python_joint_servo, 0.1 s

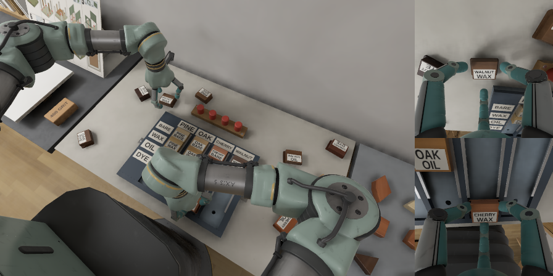R joints 84 14 -99 129 -135 109 14, 312 -30 46, 0 -8 -100, -40 -91 7, 45, tips 0 -33 147, 31 19 147, -19 12 145. L joints 87 41 -99 82 -119 94 -34, 564 277 36, -1 0 -100, 68 -73 -1, 67, tips 0 42 146, 36 -21 146, -36 -21 146. Torso joints 389. Base. Camera 253 -149 655, 37 28 -88, 58 -81 -2
right.servo_j([1.465, 0.241, -1.728, 2.244, -2.351, 1.904, 0.244])
right.gripper.move(0.045)
right.move_thumb(0.000, -0.033, 0.147)
right.move_index(0.031, 0.019, 0.147)
right.move_middle(-0.019, 0.012, 0.145)
left.servo_j([1.516, 0.708, -1.735, 1.423, -2.078, 1.642, -0.590])
left.gripper.move(0.067)
left.move_thumb(0.000, 0.042, 0.146)
left.move_index(0.036, -0.021, 0.146)
left.move_middle(-0.036, -0.021, 0.146)
torso.move(0.389)
base.move(0.000, 0.000, 0.000)

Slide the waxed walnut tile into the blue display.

right.servo_j([1.456, 0.237, -1.734, 2.240, -2.363, 1.896, 0.248])
right.gripper.move(0.031)
right.move_thumb(0.000, -0.021, 0.143)
right.move_index(0.017, 0.005, 0.141)
right.move_middle(-0.016, 0.010, 0.143)
left.servo_j([1.491, 0.705, -1.734, 1.414, -2.085, 1.618, -0.582])
left.move_middle(-0.036, -0.020, 0.146)
